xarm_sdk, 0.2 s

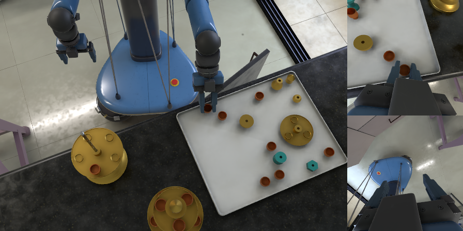R 240 -220 -1, 0 0 -100, 0 -100 0, 94. L 485 224 31, 65 0 -76, 1 -100 0, 29. Base. Camera 910 74 1062, -37 3 -93, 8 100 0
right.set_servo_cartesian([240.0, -219.9, -0.7, 180.0, 0.0, 0.0])
right.set_gripper_position(850)
left.set_servo_cartesian([484.8, 223.9, 30.8, 179.9, -40.3, 0.4])
left.set_gripper_position(261)
base.move(0.0, 0.0, 0.0)

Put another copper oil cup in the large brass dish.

left.set_servo_cartesian([484.8, 223.9, 35.6, 179.9, -40.3, 0.4])
left.set_gripper_position(207)
base.move(0.0, 0.1, 0.0)
